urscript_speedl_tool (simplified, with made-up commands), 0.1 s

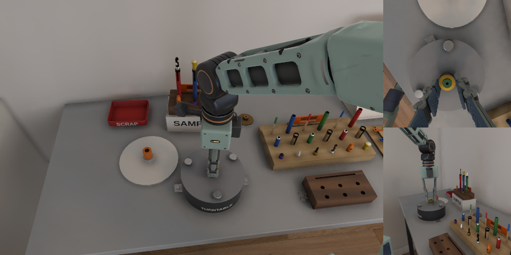R 44 588 387, 0 100 0, 11 0 99, 30. Base. Camera 695, -1 76 65, 100 2 0

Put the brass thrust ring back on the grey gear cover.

speedl(in_tool([0.000, 0.000, 0.021, 0.00, 0.00, 0.00]), a=5)
rq_move(216)
set_base([0.000, 0.000, 0.00])
